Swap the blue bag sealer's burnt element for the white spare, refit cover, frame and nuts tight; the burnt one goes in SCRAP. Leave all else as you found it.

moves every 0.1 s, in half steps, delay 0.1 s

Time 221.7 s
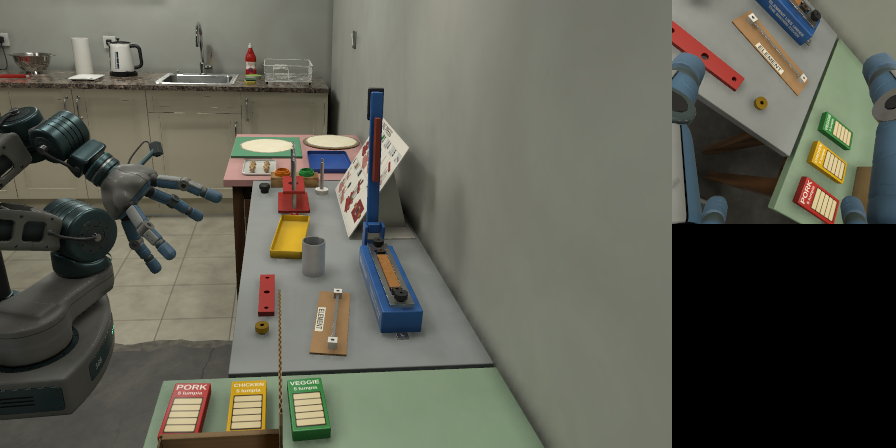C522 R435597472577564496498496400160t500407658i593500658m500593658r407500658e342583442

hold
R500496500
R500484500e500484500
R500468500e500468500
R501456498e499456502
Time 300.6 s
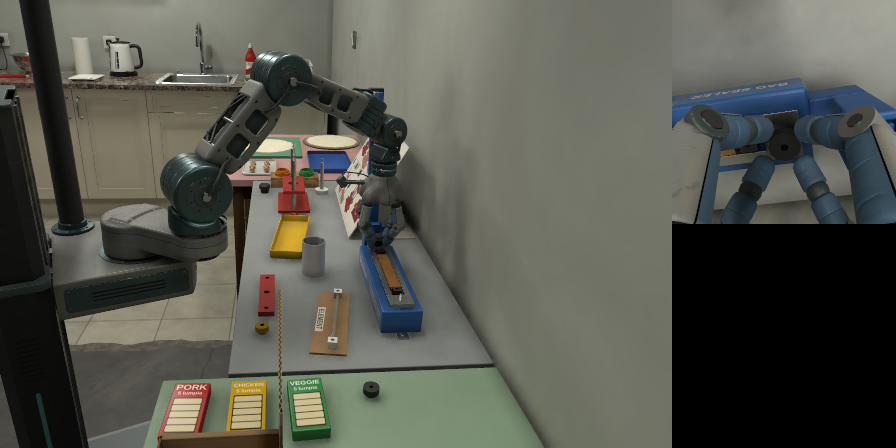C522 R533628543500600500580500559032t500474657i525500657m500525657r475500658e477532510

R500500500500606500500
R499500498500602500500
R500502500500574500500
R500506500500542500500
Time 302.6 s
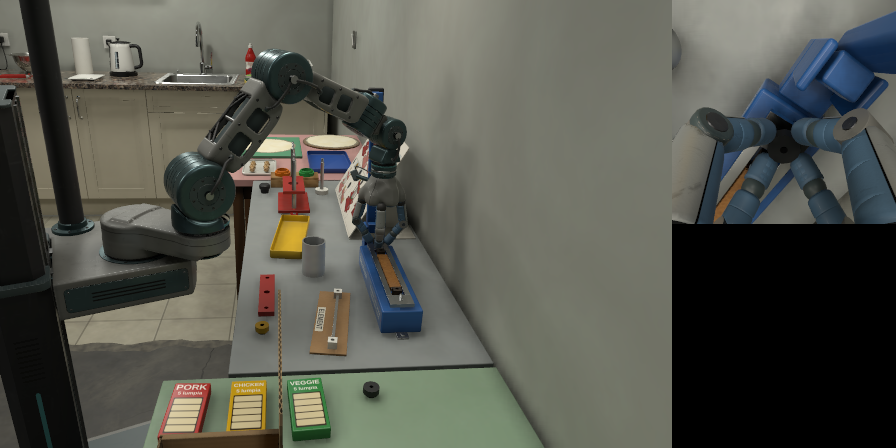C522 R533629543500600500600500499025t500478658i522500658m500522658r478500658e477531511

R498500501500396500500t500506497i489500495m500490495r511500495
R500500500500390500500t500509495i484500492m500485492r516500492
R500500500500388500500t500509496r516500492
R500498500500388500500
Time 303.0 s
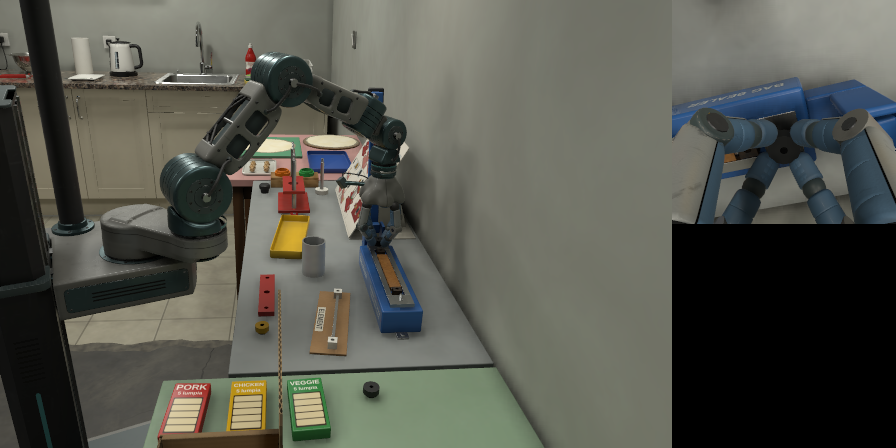C522 R533629543500600500573500568022t500479656i521500657m500520657r480500657e477533510

R500498500500390500500
R500498500500390500500
R500498500500388500500e498510492
R500498500500388500500
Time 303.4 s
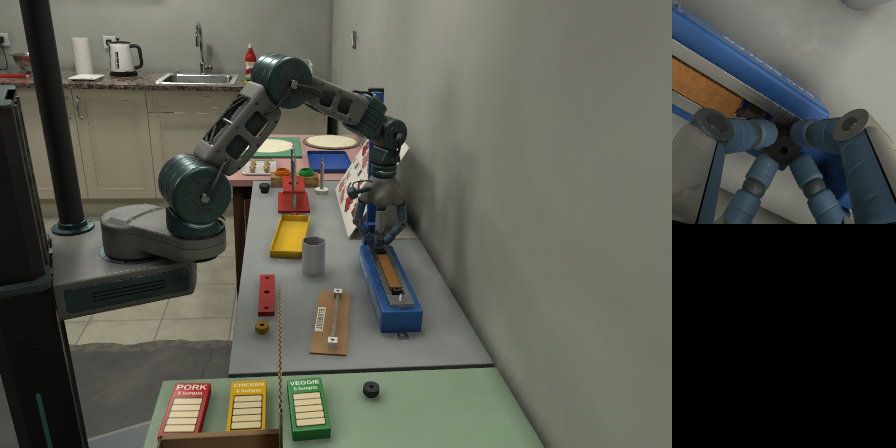C522 R533629543500600500499500600022t500479657i521500657m500520657r480500657e477533509

R500498500500390500500
R500498500500390500500
R500498500499388498500
R500498500499388498500
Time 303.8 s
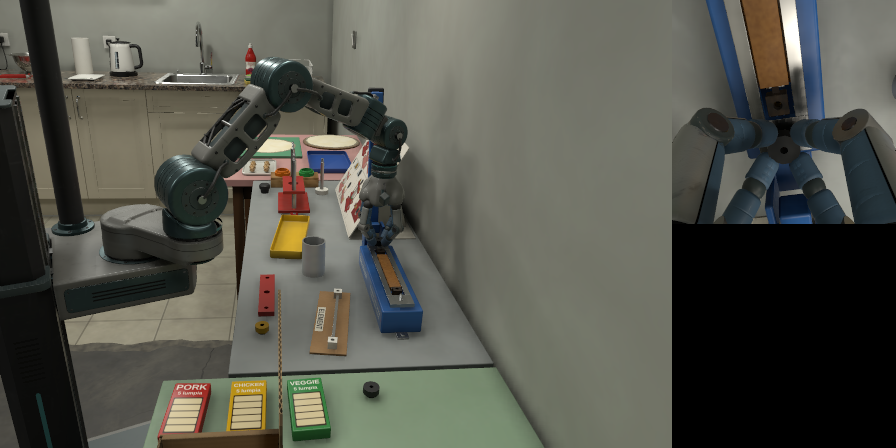C522 R533629543499600500426499567022t500479657i521500657m500520657r480500657e477535509

R500498500500390500500
R500498500500390500500
R500498500500396500500e496510493
R500498500500434500500
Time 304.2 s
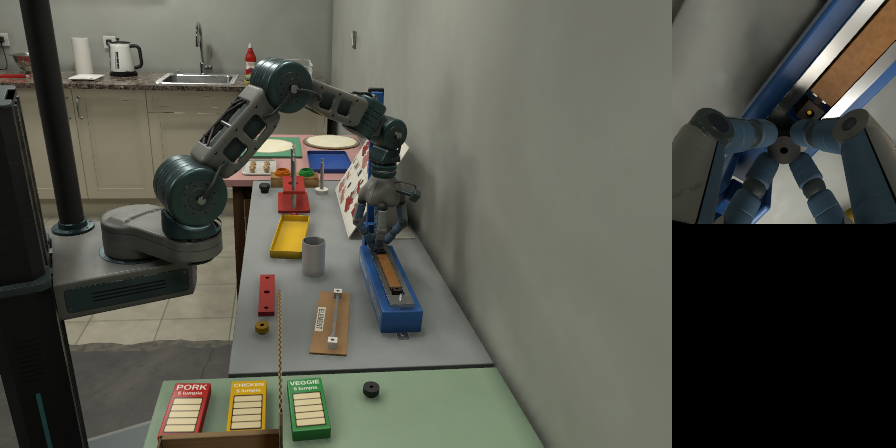C522 R533629543500600500400500491022t500479657i521500657m500520657r480500657e477535508

hold
hold
hold
R500496500502506499500t500504499i492500497m500492497r508500497
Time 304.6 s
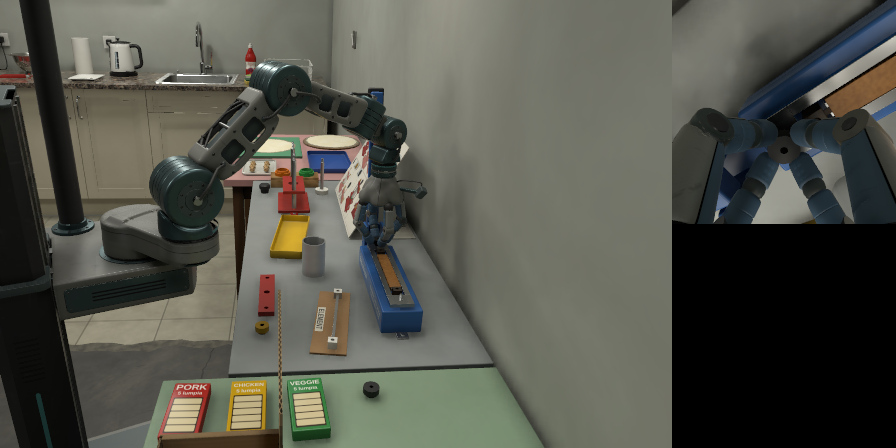C522 R533629543500600500404500472022t500479657i521500657m500520657r480500657e477536508

R500494500500518500500t500501500i501500500m500501500r501500500
R500494500500542500500t500498500i502500500m500502500r498500500
R500494500500568500500t500497499i503500499m500503499r497500499
R499496498500590500500m500502499
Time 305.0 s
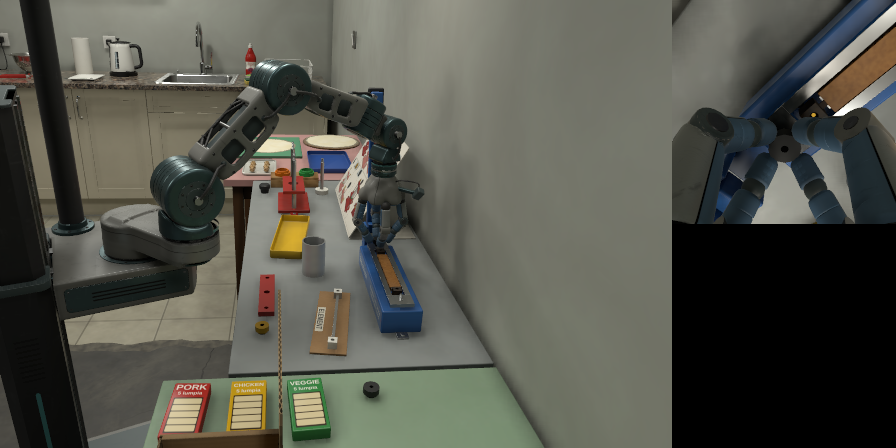C522 R533628543500600500400500494026t500478657i523500658m500523658r478500658e476536508

R500500500500602500500i501500500
R501502502500606500500i501500500m500502500r498500500
R500500500500608500500t500500501
R498500501500608500500t500499501i501500500
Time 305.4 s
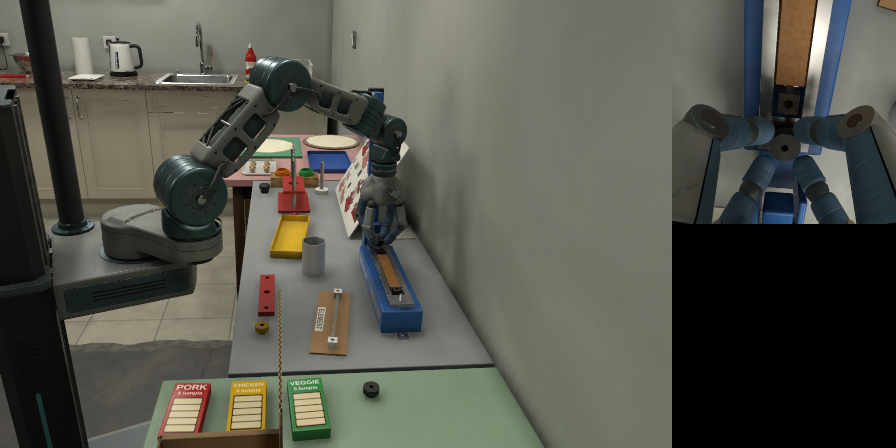C522 R533628543500600500423500564030t500476656i524500657m500525657r475500657e476534508

R500500500500608500500e500500500
R500500500501608502500
R499500498501608502500
R500500500500606500500
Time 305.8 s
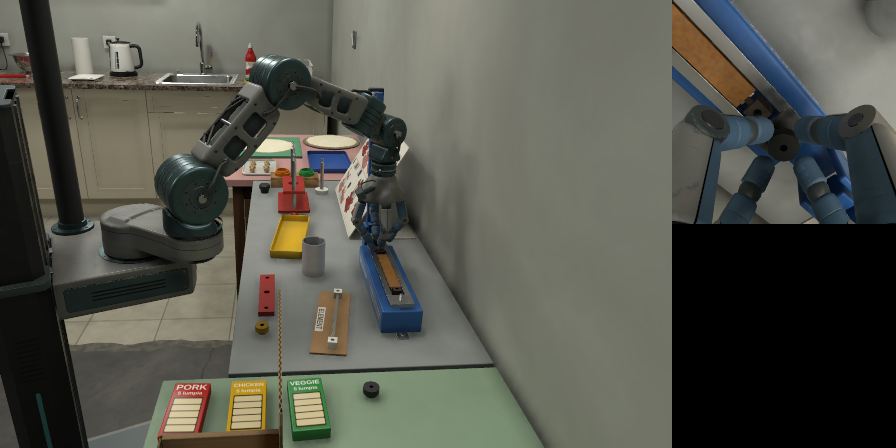C522 R533628543500600501494499600031t500475657i525500657m500525657r475500657e477534509

R501500502500606500500
R500500500500608500500
R500500500501608502500
R500500500501608502500e502502499
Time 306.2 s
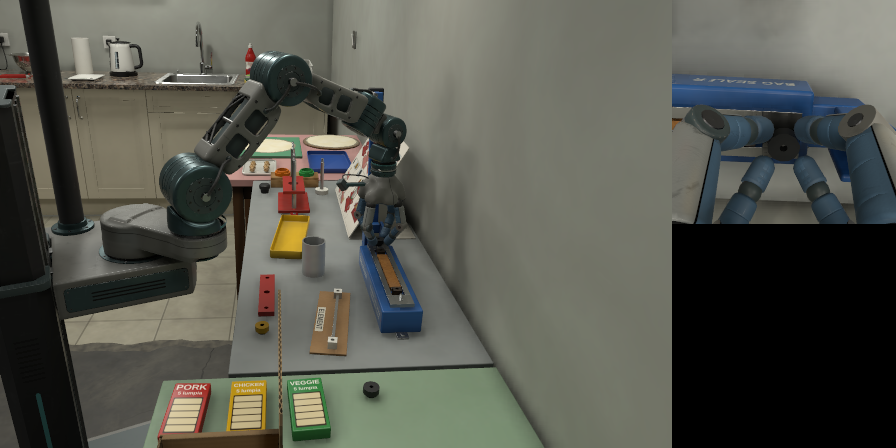C522 R533628543500600500567500574031t500475657i525500657m500525657r475500657e477532510

R500500500500606500500
R499500498500606500500
R500500500500602500500
R500502500500576500500
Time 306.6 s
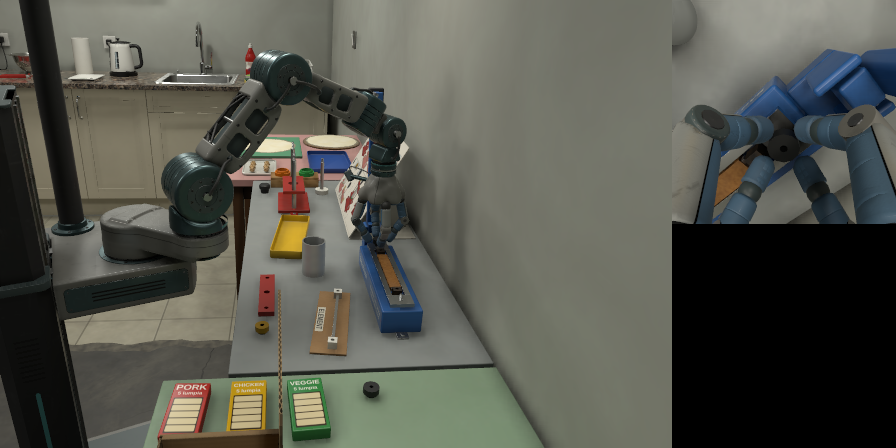C522 R533628543500600500600500505031t500475657i525500657m500525657r475500657e477532510

R500504500500542500500
R500504500500518500500
hold
hold
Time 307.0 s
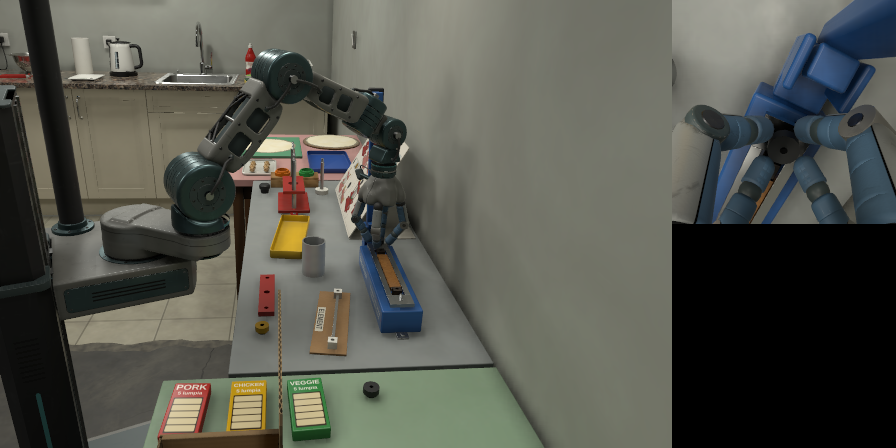C522 R533629543500600500597500476031t500475657i525500657m500525657r475500657e477531511

hold
R500498500500492500500t500504500i496500500m500496500r505500500
R500498500500482500500
R500500500500458500500t500504500i496500500m500496500
R500500500500432500500t500499500i496500500m500496500r499500500
